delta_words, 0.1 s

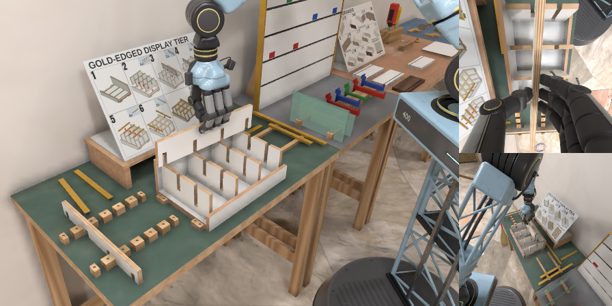R -44 535 978, 3 100 -3, 68 -4 -73, 5, tips 0 -15 175, 30 13 178, 0 13 178, -30 13 178. Base. Camera 768, 2 55 84, 100 -3 0

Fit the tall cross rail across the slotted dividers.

R right 26 down 19 away 24 tipnear 1 ccw 3 close 5t500537477i500476489m500479490r500478489
